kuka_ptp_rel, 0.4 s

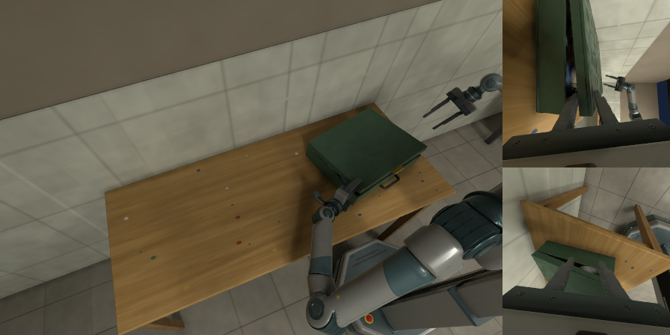R joints 68 72 -84 105 107 -53 -77, 553 -338 170, 14 55 -82, -97 -9 -23, 60. L joints -13 53 -18 120 115 -35 -163, 418 169 134, 35 -90 -24, 19 -19 96, 39. Torso joints 808. Base. Camera 60 772 1168, 51 -18 -84, -39 -92 -4

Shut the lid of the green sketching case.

L: PTP_REL {A1 -2.49, A2 -2.54, A3 3.76, A4 -1.08, A5 -1.34, A6 -3.13, A7 -1.53}
L: GRIP(38.9)
